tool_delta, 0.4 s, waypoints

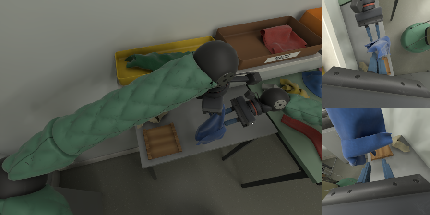R 224 569 284, -87 47 -16, -20 -3 98, 32. L 156 407 254, 29 95 14, -22 21 -95, 2. Base. Camera 748, -2 85 52, 100 3 0

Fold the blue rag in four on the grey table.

R502499508500505500500 L500500500500500500498 B500500500
